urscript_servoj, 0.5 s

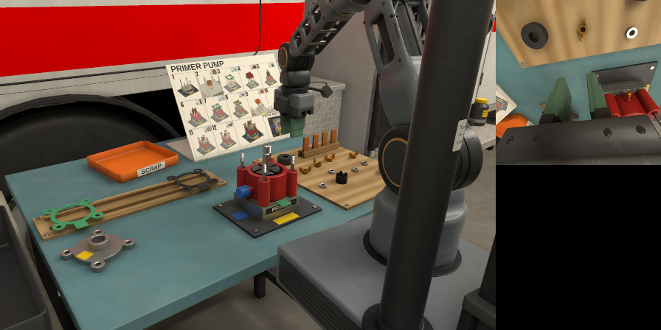R joints 9 26 101 0 53 74, 514 -69 128, 0 1 -100, -99 -12 0, 25. Torso joints 509. Base. Camera -316 539 466, 80 -46 -39, -49 -87 1
servoj([0.1528, 0.4539, 1.7649, 0.0072, 0.9270, 1.2890])
rq_move(188)
set_torso([0.509])
set_base([0.000, 0.000, 0.0000])

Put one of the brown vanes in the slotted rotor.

servoj([0.3022, 0.7757, 1.3381, 0.0021, 1.0263, 1.1422])
set_base([0.000, 0.000, 0.0002])
